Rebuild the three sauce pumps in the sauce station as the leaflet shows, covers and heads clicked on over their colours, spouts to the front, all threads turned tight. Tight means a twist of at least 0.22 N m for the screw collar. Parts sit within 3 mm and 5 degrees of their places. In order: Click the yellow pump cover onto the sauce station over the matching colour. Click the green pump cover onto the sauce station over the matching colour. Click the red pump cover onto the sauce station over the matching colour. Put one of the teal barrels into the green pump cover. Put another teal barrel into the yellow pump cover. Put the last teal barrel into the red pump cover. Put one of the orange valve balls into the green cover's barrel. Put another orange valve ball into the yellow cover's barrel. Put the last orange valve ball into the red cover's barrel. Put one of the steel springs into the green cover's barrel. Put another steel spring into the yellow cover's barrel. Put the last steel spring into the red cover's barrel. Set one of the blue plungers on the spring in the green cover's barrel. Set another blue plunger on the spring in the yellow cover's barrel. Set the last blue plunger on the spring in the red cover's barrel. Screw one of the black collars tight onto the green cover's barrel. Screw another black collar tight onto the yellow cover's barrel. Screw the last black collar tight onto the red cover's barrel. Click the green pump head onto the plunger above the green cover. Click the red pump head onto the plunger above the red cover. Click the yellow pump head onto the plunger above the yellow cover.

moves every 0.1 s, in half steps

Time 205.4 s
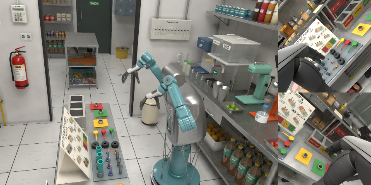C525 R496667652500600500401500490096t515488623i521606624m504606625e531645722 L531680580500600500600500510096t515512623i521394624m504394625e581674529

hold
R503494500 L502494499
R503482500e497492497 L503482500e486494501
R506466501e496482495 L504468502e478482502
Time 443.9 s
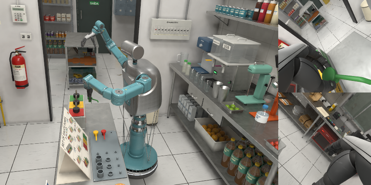C525 R391638782500600500406500466096t515488623i521606624m504606625e439646828 L415711663501600500530500405029t515477625i524433626m507434625e476674598

L425460570500462500500
L424460571500460500500
L424458571500460503500e446456563
L424458571500462503500e449454570
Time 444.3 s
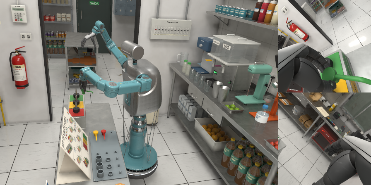C525 R391639782500600500406500466096t515488623i521606624m504606625e439646828 L399703678501600500556500417029t515477625i524433626m507434625e464667611

L424458571500462503500e453458578
L428466567498464501500e458462584
L433474560498466501500
L449488545500474503500
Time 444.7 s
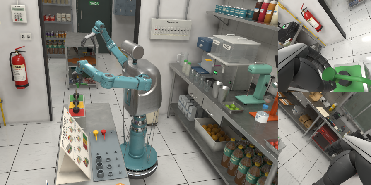C525 R391638782500600500406500466096t515488623i521606624m504606625e439646828 L383694694501600500577499436029t515477625i524433626m507434625e454659629

L466506528500482503500
L482512512498490501500
hold
hold
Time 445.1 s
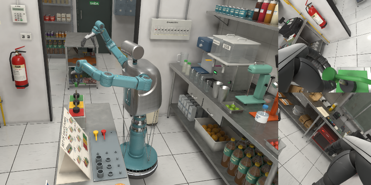C525 R391639782500600500406500466096t515488623i521606624m504606625e439646828 L380696697501600500581499441029t515477625i524433626m507434625e452658635

hold
L499500498501500502500
L499504498
L495518497503496497500
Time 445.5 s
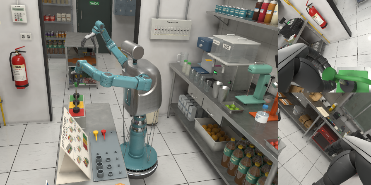C525 R391638782500600500406500466096t515488623i521606624m504606625e439646828 L379697696500600501581500441029t515477625i524433626m507434625e452659635

L493528495505494496500t504472491i498515495
L496526498
L499518498
L500516500
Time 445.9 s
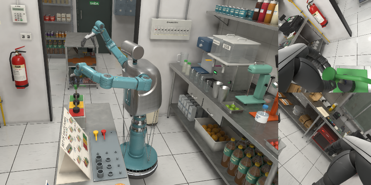C525 R391638782500600500406500466096t515488623i521606624m504606625e439646828 L379702696502600502582500443029t516477624i524433626m507434625e452662634

L500516500
L500518500
L500524500
L500528500
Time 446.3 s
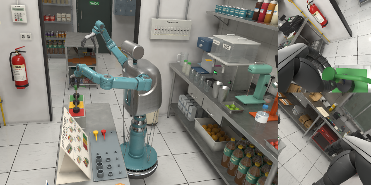C525 R392638782500600500406500466096t515488623i521606624m504606625e439646828 L378704696501600503582501443029t516477624i524433625m507434625e452663634

L500530500
hold
hold
L502510499t502475493i498513496m499511496
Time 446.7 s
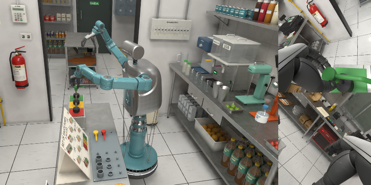C525 R392638782500600500406500466096t515488623i521606624m504606625e439646828 L379705696501600503582501443029t516478624i524433625m507434625e452664634

L502500499t501488498i499506499m500505499
L499498498t500501500i500499500m501500500
L499494498500502500500t500501500m500499500
L505476496500506500500t500501500i500498500m500498500e503484497
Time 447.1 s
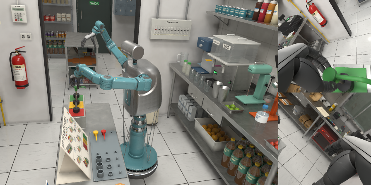C525 R391639782500600500406500466096t515488623i521606624m504606625e439646828 L378704696502600502582500443032t516480625i525432626m507433626e452664634

L511460488500512500500t500501500i500498500m500498500e507478489
L524462470500520500500t500503500i500495500m500495500e514486467
L540476451500526500500t500508500i500490500m500490500
L555494431500532500500t500511500i499487500m499486500
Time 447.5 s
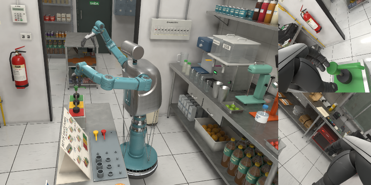C525 R391639782500600500406500466096t515488623i521606624m504606625e439646828 L385697688501600502572500430044t515484625i525425626m507426626e455661627

L566508420500536500500t500508500
L569520417500538500500t500504500
L569530417499538498500e549532428
L567536418499538498500e553530435
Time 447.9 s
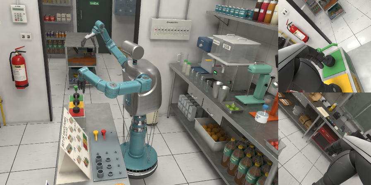C525 R391638782500600500406500466096t515488623i521606624m504606625e439646828 L397701673501600501553501415058t515490625i524417626m506417626e465667610

L567536418499540498500e554532443
L567536418499540498500e552532450
L566538420499538498500e553530454
L566538420502538499500e552526460
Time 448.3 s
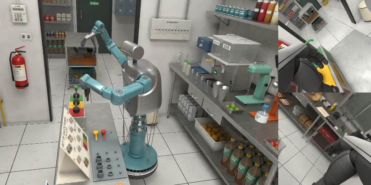C525 R391639782500600500406500466096t515488623i521606624m504606625e439646828 L412708656501600500527500404058t515490625i524417626m506417626e476674599

L567538418502540499500
L567538418499540498500
L567538418499538498500
L566538420499538498500
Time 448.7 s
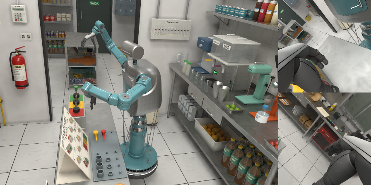C525 R391639782500600500406500466096t515488623i521606624m504606625e439646828 L427717636501600501496501400058t515490625i524417626m506417626e487679592

L566540420500540500500
L566544420500540500500e544508482
L566548422499538498500e546504483
L563552425499538498500
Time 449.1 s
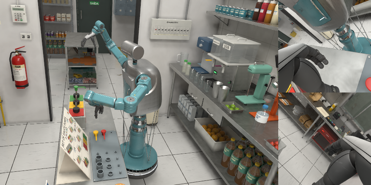C525 R391638782500600500406500466096t515488623i521606624m504606625e439646828 L441726619500600500467500405058t515490625i524417626m506417626e497681587

L559558428499538498500
L550562438500536500500
L539564453498532501500
L522558474497524500500
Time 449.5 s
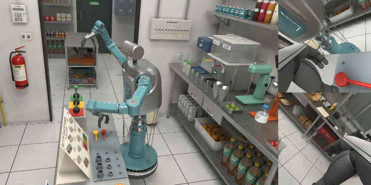C525 R391638782500600500406500466096t515488623i521606624m504606625e439646828 L451739607500600501445500416058t515490625i524417626m506417626e503685586

L511544488499516498500
L503524497
hold
hold
hold
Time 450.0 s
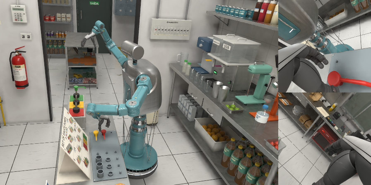C525 R391638782500600500406500466096t515488623i521606624m504606625e439646828 L452744607500600500441501419058t515490625i524417626m506417626e503687587

L497514503t500494500i500505500m500505500
L495526504
L498530504t500494500m500505500
L498526501t500496500i500505500m500505500
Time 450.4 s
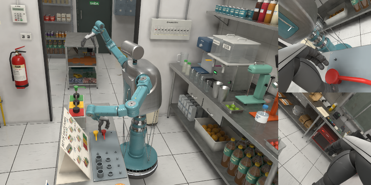C525 R391639782500600500406500466096t515488623i521606624m504606625e439646828 L451748607501600500441501419049t516485625i524422626m506421626e502689587

L498518501t500496500i500506500m500506500
L498510501t500496500
L500504500t499496500i500506500m500506500
Lt499496500i500506500m500506500
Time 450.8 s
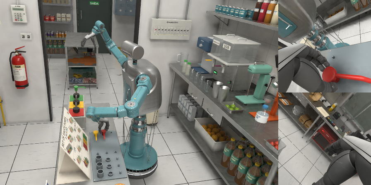C525 R391638782500600500406500466096t515488623i521606624m504606625e439646828 L451751608500600500441500419038t516481625i524428626m506428626e501690588

Lt500495500i500506500m500506500
Lt500495500i500506500m500506500
Lt500500499i500501500m500506500
Lt501494499i500504499m500503499
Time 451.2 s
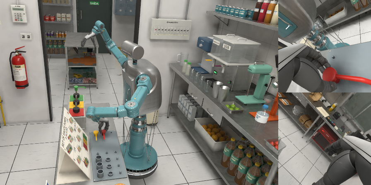C525 R391638782500600500406500466096t515488623i521606624m504606625e439646828 L451751608500600500441500419032t515479625i524432626m506433626e501690588

Lt501483496i499509497m500506497
L500498500t502472492i498513496m500509495
L500482500t502471492i498513496m500511495
L497462503500494500500t503472492i498514496m500512495e505480493
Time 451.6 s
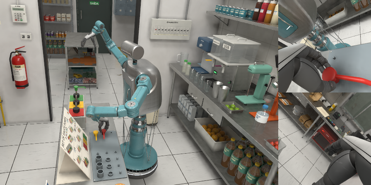C525 R391639782500600500406500466096t515488623i521606624m504606625e439646828 L451748608500600500442500419029t514477624i524433625m506434625e501689588

L487448506500482500500e505476493
L476446512500470500500e502480496
L467446517500464500500
L460450520500464500500
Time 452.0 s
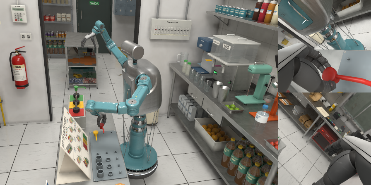C525 R391638782500600500406500466096t515488623i521606624m504606625e439646828 L445737610500600500461500408029t514477624i524433625m507434625e502685586

L455452521500464500500
L455454521500464500500
L457456523500464500500
L454456523501462502500
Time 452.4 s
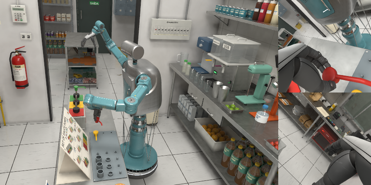C525 R391639782500600500406500466096t515488623i521606624m504606625e439646828 L436727615500600500487500401029t514477624i524433625m507434625e499682587

L454458523501462502500
L454458523500464500500
L452458524500464500500e483480504
L452458524500464500500
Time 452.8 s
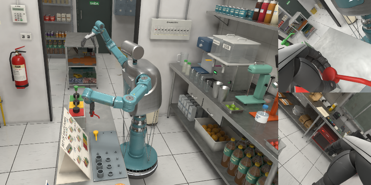C525 R391639782500600500406500466096t515488623i521606624m504606625e439646828 L426718620501600500514500401029t514477624i524433625m507434625e495679588

L452460524500464500500t505472492
L452460524501464502500
L452460524501462502500
L452460524500464500500
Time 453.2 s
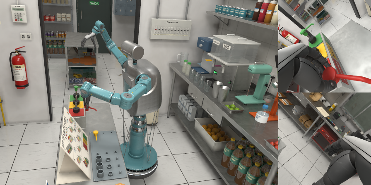C525 R391638782500600500406500466096t515488623i521606624m504606625e439646828 L415709625500600500541500409029t516477625i524433626m507434625e491676590

L452462524498464501500
L452462524498464501500
L452462524500464500500
L451462525500462500500e476470515
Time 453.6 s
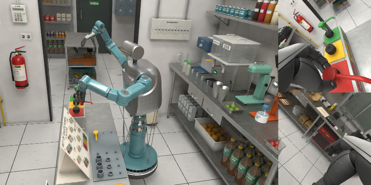C525 R391638782500600500406500466096t515488623i521606624m504606625e439646828 L406702630501600500561500420029t516477625i524433626m507434625e485671592

L449464526500462500500
L451466525501464502500
L460480520501472502500
L472494513498480501500
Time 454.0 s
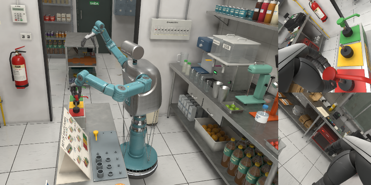C525 R391638782500600500406500466096t515488623i521606624m504606625e439646828 L396696635501600501579500438029t516477625i524433626m507434625e479666597

L485500507498488501500
hold
hold
hold
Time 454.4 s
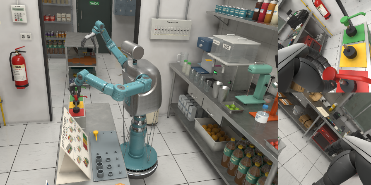C525 R391638782500600500406500466096t515488623i521606624m504606625e439646828 L394696636500600500582500443029t516477625i524433626m507434625e478665597

L495516497505502496500
L492530494508502494500t502473492
L493530495506502495500
L497520497
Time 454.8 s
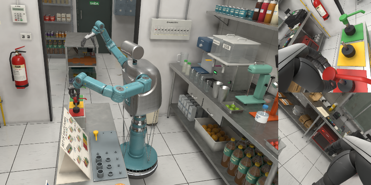C525 R391639782500600500406500466096t515488623i521606624m504606625e439646828 L393701635503600504581499442029t516477625i524433626m507434625e477668598

L500516500
L500516500
L500518500
L502524499
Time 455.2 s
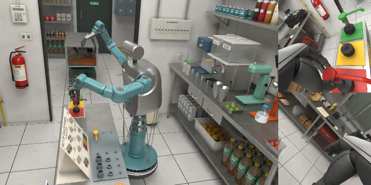C525 R391638782500600500406500466096t515488623i521606624m504606625e439646828 L393703635503600504581500442029t516477625i524433626m507434625e477670598

L502528499
L502530499
L499528498
L499520498
